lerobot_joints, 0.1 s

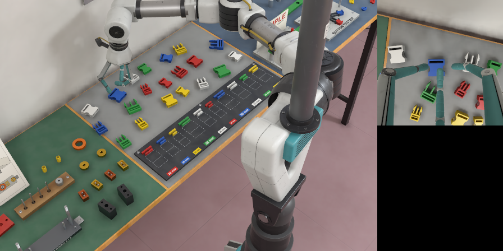R joints 85 27 -87 61 -100 81 -31, 698 -118 44, 11 1 -99, -40 -91 -5, 48, tips 0 -38 200, 33 19 200, 14 -8 183. Torso joints 348. Camera -310 765 1362, 41 -51 -76, -79 -61 -1
{"j1.pos": 84.5, "j2.pos": 26.5, "j3.pos": -87.0, "j4.pos": 61.0, "j5.pos": -99.6, "j6.pos": 80.5, "j7.pos": -31.2, "grip.pos": 28, "thumb_x.pos": 0.0, "thumb_y.pos": -37.9, "thumb_z.pos": 199.5, "index_x.pos": 33.0, "index_y.pos": 18.9, "index_z.pos": 199.8, "middle_x.pos": 13.6, "middle_y.pos": -7.9, "middle_z.pos": 183.1, "t1.pos": 347.9}

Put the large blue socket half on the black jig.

{"j1.pos": 84.4, "j2.pos": 25.0, "j3.pos": -86.9, "j4.pos": 59.2, "j5.pos": -99.8, "j6.pos": 79.7, "j7.pos": -32.1, "grip.pos": 27, "thumb_x.pos": 0.0, "thumb_y.pos": -37.7, "thumb_z.pos": 199.5, "index_x.pos": 32.4, "index_y.pos": 19.2, "index_z.pos": 200.0, "middle_x.pos": 13.4, "middle_y.pos": -8.0, "middle_z.pos": 183.1, "t1.pos": 348.0}
